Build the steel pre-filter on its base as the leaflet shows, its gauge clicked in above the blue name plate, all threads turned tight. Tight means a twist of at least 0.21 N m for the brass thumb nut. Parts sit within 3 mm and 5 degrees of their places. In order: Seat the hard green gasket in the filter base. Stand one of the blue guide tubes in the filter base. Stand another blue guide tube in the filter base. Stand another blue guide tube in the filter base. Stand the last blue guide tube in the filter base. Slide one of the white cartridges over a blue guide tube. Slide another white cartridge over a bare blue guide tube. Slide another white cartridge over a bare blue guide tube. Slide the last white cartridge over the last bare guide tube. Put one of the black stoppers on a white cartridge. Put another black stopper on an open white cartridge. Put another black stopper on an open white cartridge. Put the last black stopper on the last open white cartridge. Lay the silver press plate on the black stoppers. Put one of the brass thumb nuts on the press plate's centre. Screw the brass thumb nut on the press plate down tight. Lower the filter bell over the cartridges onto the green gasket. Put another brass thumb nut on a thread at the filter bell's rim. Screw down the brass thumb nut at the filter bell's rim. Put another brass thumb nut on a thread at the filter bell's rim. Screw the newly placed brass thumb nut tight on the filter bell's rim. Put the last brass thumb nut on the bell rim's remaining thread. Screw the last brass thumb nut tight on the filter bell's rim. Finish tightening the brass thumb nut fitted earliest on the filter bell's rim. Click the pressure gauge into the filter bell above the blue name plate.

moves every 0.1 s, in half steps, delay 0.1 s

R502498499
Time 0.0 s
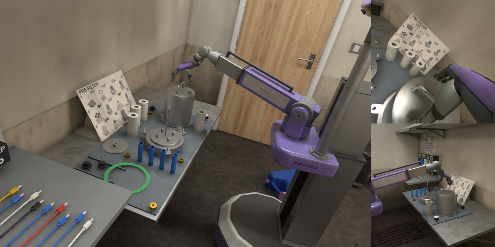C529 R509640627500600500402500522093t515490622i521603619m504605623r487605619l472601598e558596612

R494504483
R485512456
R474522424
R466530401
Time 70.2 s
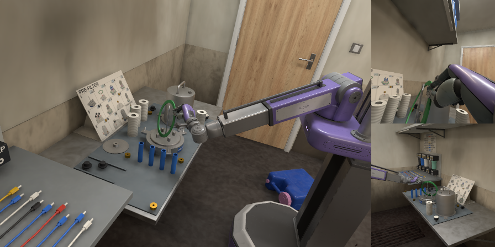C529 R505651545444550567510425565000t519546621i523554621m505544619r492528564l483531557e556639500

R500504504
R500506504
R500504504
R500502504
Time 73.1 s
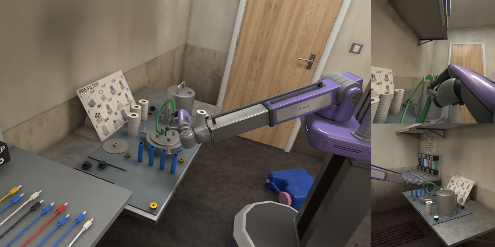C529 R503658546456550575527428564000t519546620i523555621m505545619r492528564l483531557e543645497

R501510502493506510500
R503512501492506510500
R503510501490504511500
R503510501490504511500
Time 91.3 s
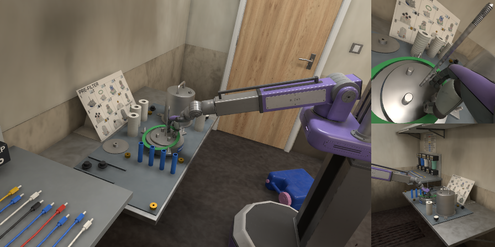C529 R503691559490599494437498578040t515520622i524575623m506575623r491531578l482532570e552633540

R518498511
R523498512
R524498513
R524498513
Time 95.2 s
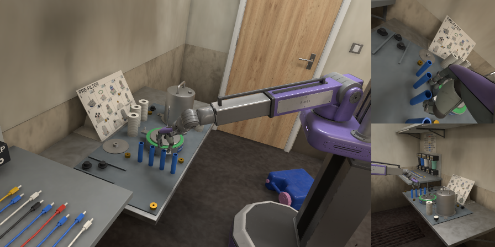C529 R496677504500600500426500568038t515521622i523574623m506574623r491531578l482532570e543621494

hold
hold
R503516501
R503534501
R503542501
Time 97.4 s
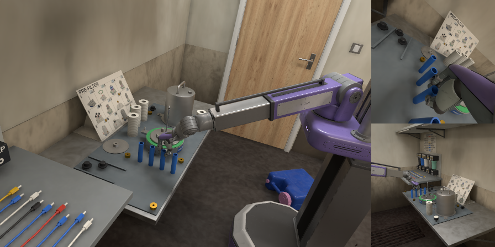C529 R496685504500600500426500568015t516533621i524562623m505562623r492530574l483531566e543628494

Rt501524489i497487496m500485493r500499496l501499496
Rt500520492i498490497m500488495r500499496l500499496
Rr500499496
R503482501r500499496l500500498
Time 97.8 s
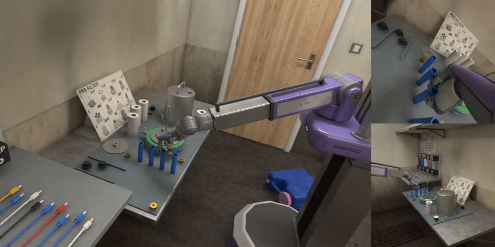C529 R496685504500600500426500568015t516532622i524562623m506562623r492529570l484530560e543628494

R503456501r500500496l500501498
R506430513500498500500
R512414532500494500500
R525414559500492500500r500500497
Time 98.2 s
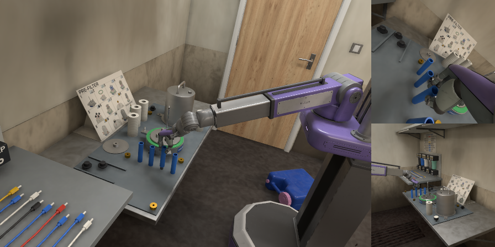C529 R497678504500600500426500567015t516532622i524562623m506562623r492528566l483531557e543622494

R538420584501492502500
R544434603501492502500t501523490i497489497m499487494
R548446610500494500500t502526488i497487496m499485493r500501498
R546456615500494500500t502529487i497486496m500484493
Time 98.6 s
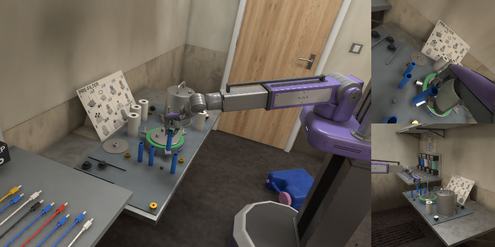C529 R503663519500600500422500563015t516532622i524562623m506562623r492528565l483531557e552609508

R544462621500494500500t502528487i498485496
R532470624501494502500m500484492
R518482623503496501500
R499500610503496501500
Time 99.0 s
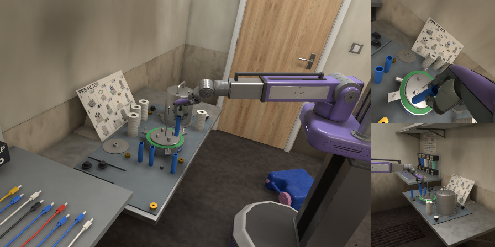C529 R510656543499600500420500560015t516532622i524562623m507562623r492529564l483531557e560602529

R481520583500496500500
R475534551500496500500
R483542525
R494534507
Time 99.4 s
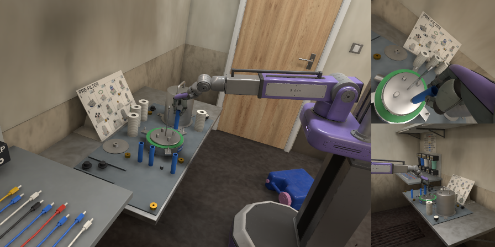C529 R508659560499600500418500557015t516532622i524561623m507562623r492529564l483531557e558605544

R501518502t502526489i498489497m498486494l501500500
Rt501521492i498492498m499489496
Rm499489495
Ri498491498
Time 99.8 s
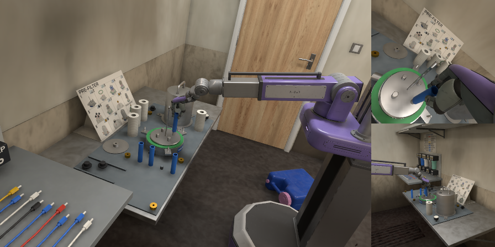C529 R507663561499600500418499557015t516532622i524562623m506562623r492529564l483531556e557609545

hold
hold
R502498499
hold
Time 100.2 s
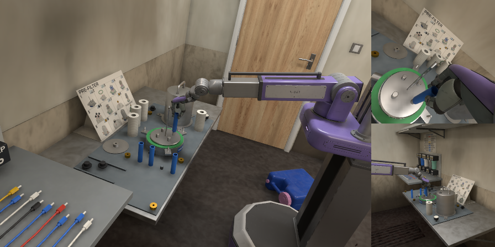C529 R507663561499600500418499557015t516531622i523562623m506561623r492529564l483531556e557609545

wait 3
R500498500
R500502500499500498500
R500506500
R503508501
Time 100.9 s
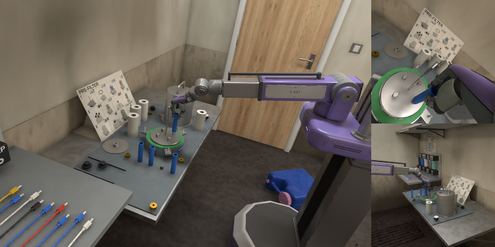C529 R507664560500600500418500557015t516531622i523562623m506561623r492529564l483531556e557609544

R503508501
R503510501
R503510501
R503510501
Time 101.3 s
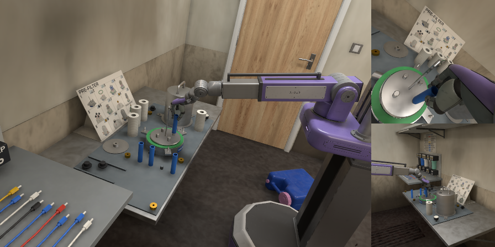C529 R507666560500600500418500557015t516531622i523562623m506561623r492529564l483531556e556611544

R501508502
R501508502
R503508501
R503510501
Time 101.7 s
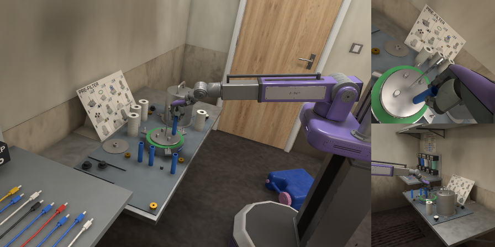C529 R507668561500600500418500557015t516531622i523562623m506561623r492529564l483531556e556613545

R502510499
R502508499t500521492
hold
Rt500523490i499490497
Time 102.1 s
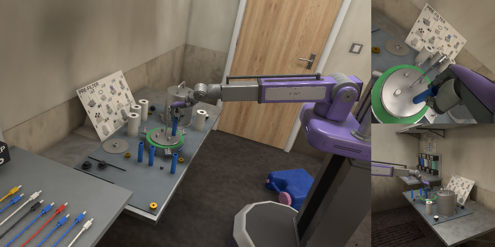C529 R507670560500600500418500557015t515531622i523562623m505561623r492529564l483531556e556614544

Rt501525489i499489497m500487495
Rt501528487i498487496m500485493
Rt502529487i498486496
R501500502t502528487
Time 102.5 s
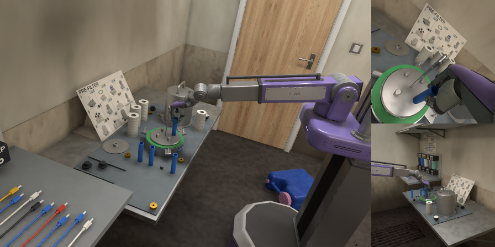C529 R507670560500600500418500557015t515532622i524561623m506562623r492529564l483531556e556614544

Rm499484493
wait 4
Rt501518493i498492498m500490496
Rt500503499i500499499m500498499r500500499
Rt500499500i500501500m500501500r500500499
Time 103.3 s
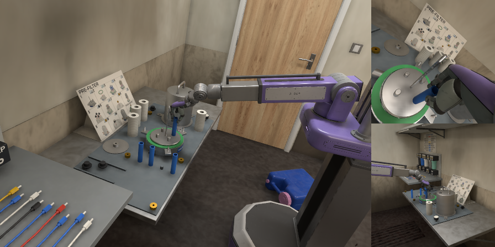C529 R507670560500600500418500557015t515532622i524561623m506562623r492529564l483531556e556614544

Rr499500500
Rt500500499i500501500m500501500r499500500
R503500501t500500499i500501500m500501500r500501500
Rt500497500i500504500m500504500r500500499
Rt500493500i500507500m500508499r500500504l500500502
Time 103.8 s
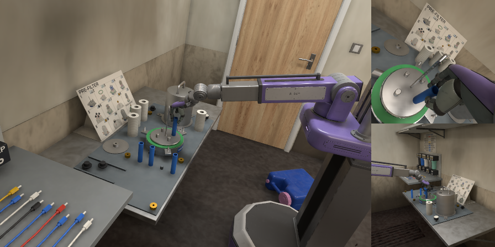C529 R507670560500600500418500557020t515529621i525564623m506565623r492529564l483531556e556615544

Rt500492500i499508500m500508499r499499506l499500508
Rt500495500r499501510l500500506
Rm501502500l500501509
Rr500502505l500501505
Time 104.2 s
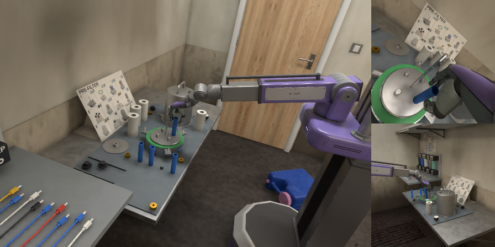C529 R507670560500600500418500557035t515522622i524572623m506573622r492529572l483531563e556615544

Rr500502504l499501507
Rl500500504
Rt500501500l500501502
Rl500501502
Rl500501501
R501496502t500499500i500502500m500501500
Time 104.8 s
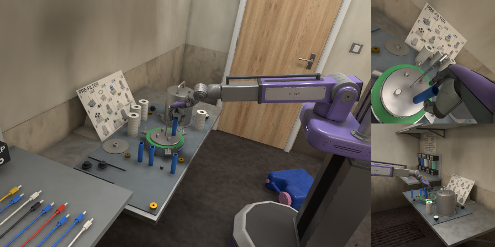C529 R507670560500600500418500557035t515523622i524572623m507573623r492532578l482532570e556615544

R501476502
R503450501
R516440491500502500500
R529448481500506500500
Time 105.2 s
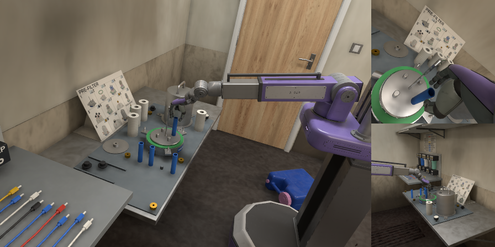C529 R507664560500600500418500557037t515522622i524574623m507574623r492532578l482532570e556611545

R534472454500508500500
R531494427500508500500
R505512404500506500500
R474520389500502500500
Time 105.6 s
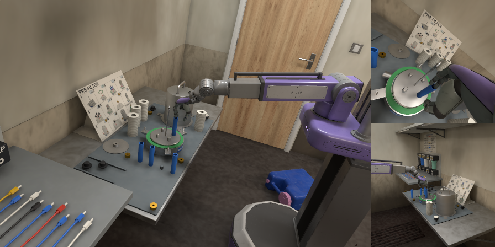C529 R513660550500600500421500561037t515522622i524574623m507574623r492532578l482532570e561606536

R444522387500498500500
R428520390500494500500
R416520397497494499500
R410524402498494501500
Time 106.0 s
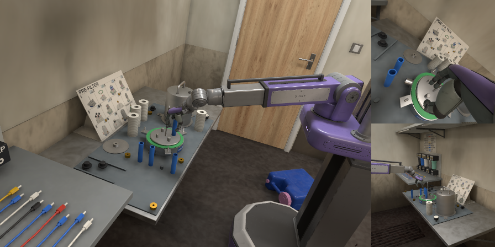C529 R501665528500600501420500560037t515522622i524574623m507574623r492532578l482532570e553610518

R412530412498494501500
R422538425
R445542452
R471544476
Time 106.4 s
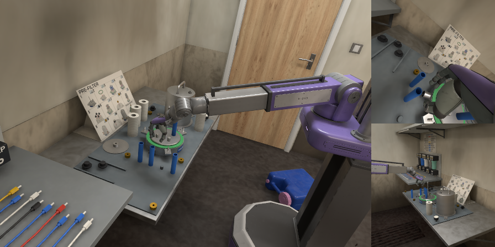C529 R484672511501600501418500558037t515522622i524574623m507574623r492532578l482532570e535615503

R493528494
hold
R503500501
hold
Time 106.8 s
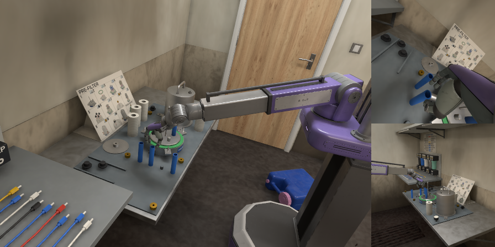C529 R482677509500600500418500557037t515522622i524574623m507574623r492532578l482532570e531621500

hold
R503516501
R503534501
R501542502
R501532502
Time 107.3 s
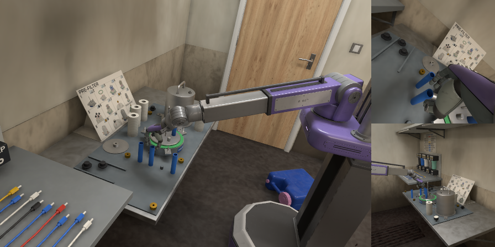C529 R482681509500600500418500557037t515522622i524574623m507574623r492532578l482532570e531624500

R503520501
hold
hold
Rt500501500i500499500m500499500
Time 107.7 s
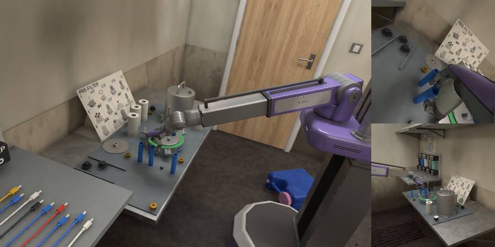C529 R482686509500600500418500557037t515522622i524574623m507574623r492532578l482532570e531628500

Rt500505500i500496500m500495500
Rt500508500i500493500m500492500
Rt500511500i500490500m500490500
Rt500510500i500490499m500489500
Rt500509500i500490499m500495500
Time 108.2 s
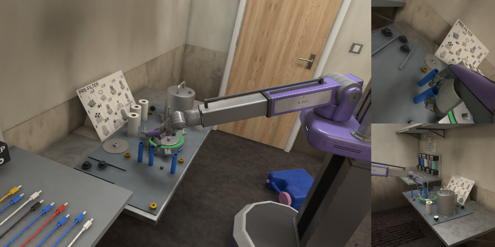C529 R482685509500600500418500557023t515529622i524567623m507566623r492532578l482532570e531628500

Rt500497500i500497500m500501500
Rt501506497i499501500m499495498
Rt502518493i498496499m499489496r500499496l501499498
Rt503523491i498493498m499487495l501499496
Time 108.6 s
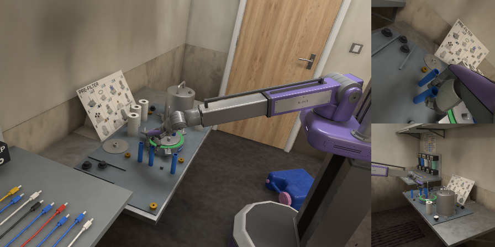C529 R482685509500600500418500557019t515530622i524562623m506565623r492532578l482532570e531628500

Ri499491498r500499496l502499496
Ri499490497m500487494r500499496l502500496
Rt501520492m500486494r500499496l502500496
Rr500499496l501499496
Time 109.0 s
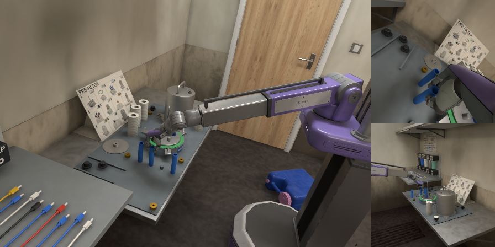C529 R482685509500600500418500557015t516533621i524563623m506563623r492531574l483531565e531628500

Rt501521492m499487495r500499496l500499496
Rr500499496l500499496
R501482502r500499496
R502458504500498500500r500499496l501500498
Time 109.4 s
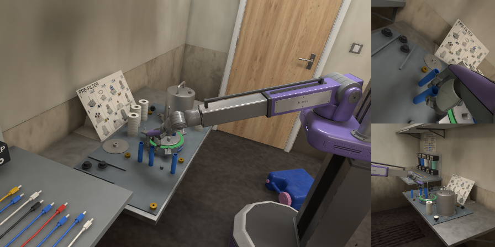C529 R482685509500600500418500557015t515532622i524562622m506563623r492529569l483530560e531628500

R504438518500494500500r500500496
R506436543500488500500
R502438578500480500500r500500497l500501499
R498444608498470501500
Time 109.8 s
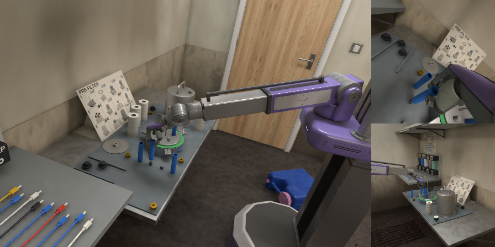C529 R482676512500600500416500554015t515532622i524562622m506563623r492529566l484530557e532620504

R498444626499466503500t502524490i498490497m499485494r499500497
R502444631499464503500t502526488i498488496m499484492
R510448620501468502500t502528487i498487496m500483492
R519462601501474502500
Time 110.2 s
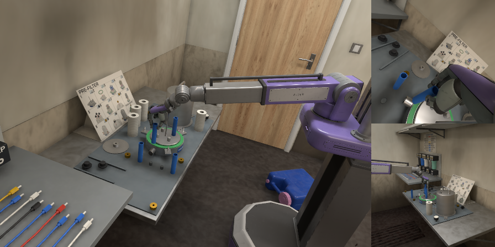C529 R482665535500600500406500535015t515533622i524562622m505563623r492529564l483531556e534611529

R521484570501482502500
R515508537
R509518516500496500500
R504512505
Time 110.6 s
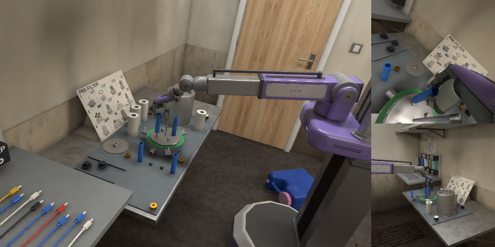C529 R485662550499600500402499522015t514532622i524561622m508563623r492529564l483531556e538608544

hold
hold
R503498501
Rt505528487
R502498499505500498500
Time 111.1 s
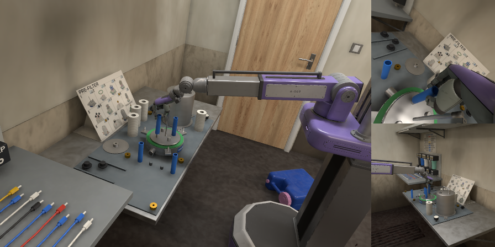C529 R485663550499600500402499521015t514532622i524561622m508563623r492529564l483531556e538609545

R502498499510500498500
R502502499
R503506501
R502508499
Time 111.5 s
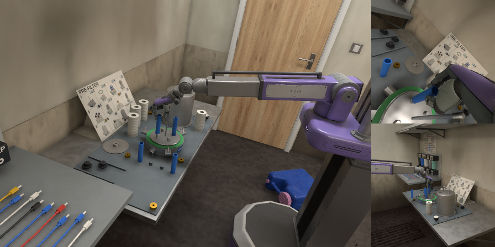C529 R485664550500600504402499521015t515532622i524561622m508563623r492529564l483531556e538610543

R502508499
R503508501
R503508501
R503510501
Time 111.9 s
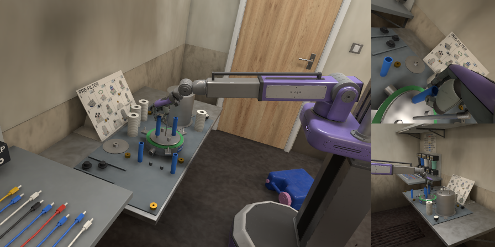C529 R485666550500600504402499521015t515532622i524561622m508563623r492529564l483531556e538612543

R503510501
R503510501
R503508501
R503508501
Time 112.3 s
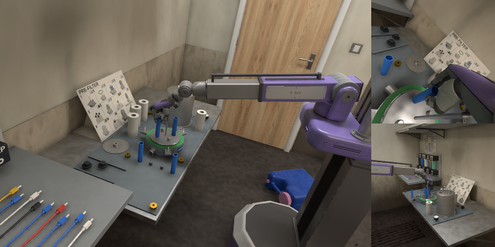C529 R485668550500600504402499521015t515532622i524561622m508563623r492529564l483531556e538614543

R503508501
hold
hold
R501500502
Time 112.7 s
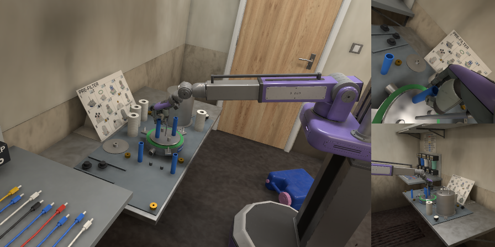C529 R485670550500600504402499521015t515532622i524561622m508563623r492529564l483531556e538615543

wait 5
Rt502518493i498493498m498489495r500500499
Rt500503499i500499499m500498499r500500499
Rt500499500i500501500m500501500r499500500l499500500
Rr499500500l499500500
